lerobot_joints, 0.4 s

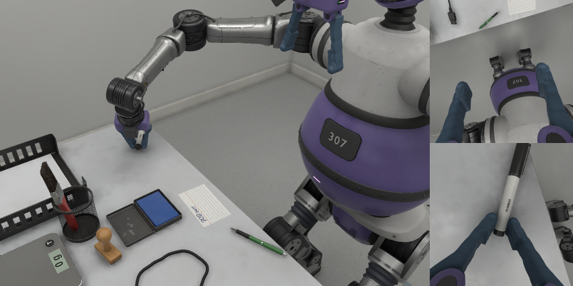R joints 90 44 -100 74 -96 98 -24, 544 -392 26, -20 -28 -94, -81 58 0, 15. L joints 147 13 -106 82 -35 98 -115, 375 35 404, 0 0 -100, 0 -100 0, 100. Torso joints 145. Camera 910 467 697, -48 -64 -60, -80 59 1
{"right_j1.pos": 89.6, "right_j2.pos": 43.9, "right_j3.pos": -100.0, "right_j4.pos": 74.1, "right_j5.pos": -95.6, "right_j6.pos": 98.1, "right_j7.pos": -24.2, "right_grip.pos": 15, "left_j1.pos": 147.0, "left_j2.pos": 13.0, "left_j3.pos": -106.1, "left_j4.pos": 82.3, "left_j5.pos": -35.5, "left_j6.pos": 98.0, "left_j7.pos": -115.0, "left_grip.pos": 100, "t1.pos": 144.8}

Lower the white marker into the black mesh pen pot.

{"right_j1.pos": 94.8, "right_j2.pos": 45.7, "right_j3.pos": -94.6, "right_j4.pos": 75.3, "right_j5.pos": -92.1, "right_j6.pos": 99.3, "right_j7.pos": -23.3, "right_grip.pos": 0, "left_j1.pos": 147.0, "left_j2.pos": 13.0, "left_j3.pos": -106.1, "left_j4.pos": 82.3, "left_j5.pos": -35.5, "left_j6.pos": 98.0, "left_j7.pos": -115.0, "left_grip.pos": 100, "t1.pos": 144.9}
